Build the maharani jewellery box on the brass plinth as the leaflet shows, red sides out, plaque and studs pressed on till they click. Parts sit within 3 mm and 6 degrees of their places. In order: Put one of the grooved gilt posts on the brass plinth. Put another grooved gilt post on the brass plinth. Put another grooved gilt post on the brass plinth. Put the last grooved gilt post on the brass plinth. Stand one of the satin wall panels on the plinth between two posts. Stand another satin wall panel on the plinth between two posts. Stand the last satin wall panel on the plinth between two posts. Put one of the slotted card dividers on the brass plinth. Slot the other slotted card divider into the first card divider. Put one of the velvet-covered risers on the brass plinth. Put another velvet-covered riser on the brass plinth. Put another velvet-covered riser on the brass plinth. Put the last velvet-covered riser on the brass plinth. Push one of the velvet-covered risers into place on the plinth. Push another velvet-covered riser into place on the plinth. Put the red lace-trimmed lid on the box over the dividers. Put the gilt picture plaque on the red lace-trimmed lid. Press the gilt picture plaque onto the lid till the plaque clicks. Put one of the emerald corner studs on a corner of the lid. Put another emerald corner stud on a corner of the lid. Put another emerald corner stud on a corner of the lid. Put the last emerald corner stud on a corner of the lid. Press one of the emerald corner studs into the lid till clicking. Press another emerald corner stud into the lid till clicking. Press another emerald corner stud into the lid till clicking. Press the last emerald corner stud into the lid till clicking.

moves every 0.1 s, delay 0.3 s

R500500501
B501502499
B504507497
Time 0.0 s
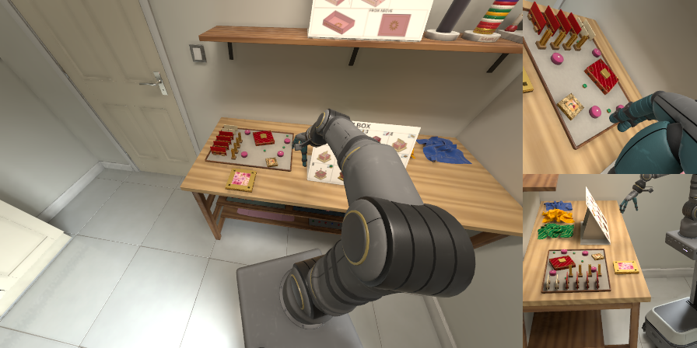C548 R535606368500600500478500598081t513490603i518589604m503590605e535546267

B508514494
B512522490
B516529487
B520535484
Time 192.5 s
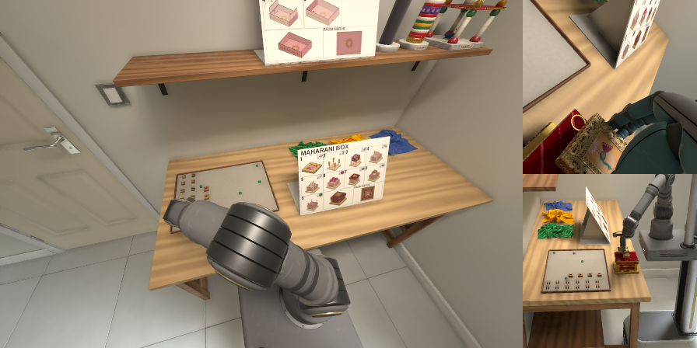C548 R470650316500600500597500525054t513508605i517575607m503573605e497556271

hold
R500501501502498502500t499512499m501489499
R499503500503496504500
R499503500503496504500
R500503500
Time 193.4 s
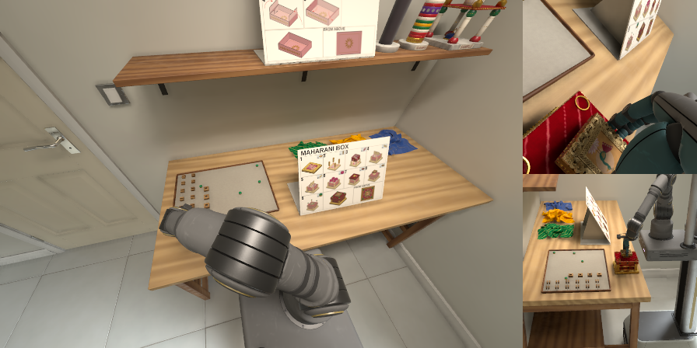C548 R468652313496600503596503526054t513508605i517575607m503573605e496556269

hold
R501502501
hold
hold
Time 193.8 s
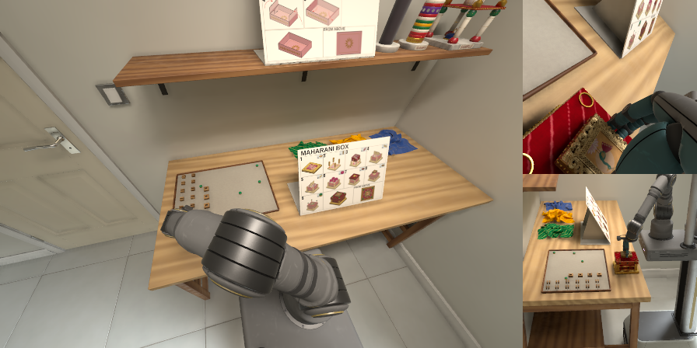C548 R468654313496600503596503526054t513508605i517575607m503573605e495557269

hold
Rt499506500m500495500
Rt501500500i500500501m500499500
Rt500499500i500501500m500501500
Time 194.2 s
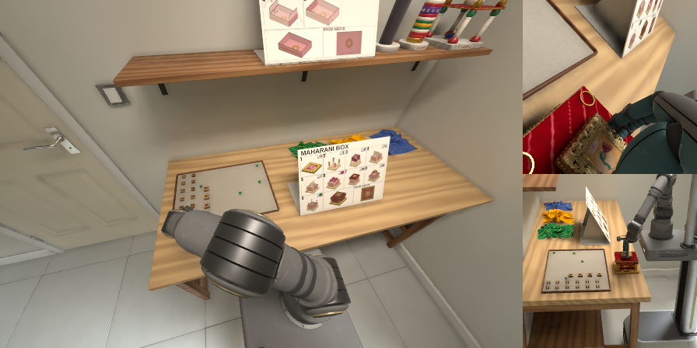C548 R468655314496600503596503526054t513508605i517575607m503573605e495557269

Rt500499500i500502500m500502500
R501498501t500499500m500501500
R501496500
R501493500
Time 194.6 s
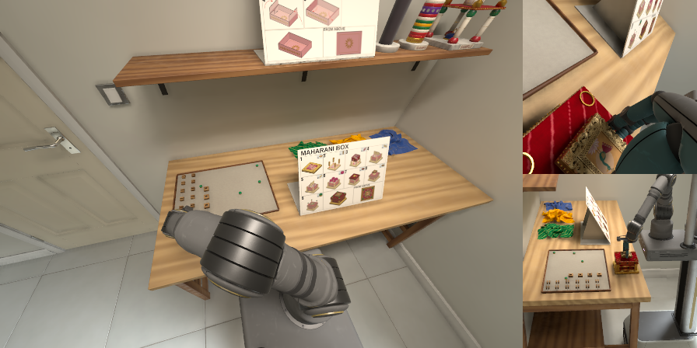C548 R468655314496600503596503526057t513506605i517576608m503574606e495557269

R501490501t500501500
R501489501i500502499
R501490501
R501493501i500502499
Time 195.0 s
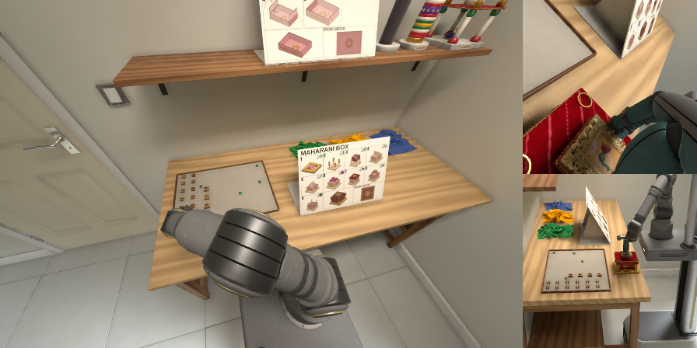C548 R468653313496600503596503526058t513505605i517576608m503575606e496556269

Ri500503499
Ri500503498
Ri500503498
Rt499502500i500504498
